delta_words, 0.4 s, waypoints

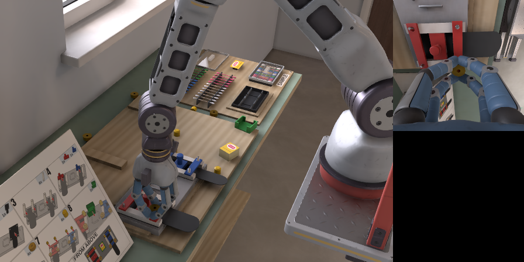R -42 819 897, 0 100 0, 91 0 -41, 0, tips 19 -6 146, 18 5 146, -18 6 146, -18 -5 146. Camera 899, 4 56 83, 100 -6 0

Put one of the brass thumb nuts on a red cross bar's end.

R down 9 tipaway 0t500509495i500486493m500487493r500514493
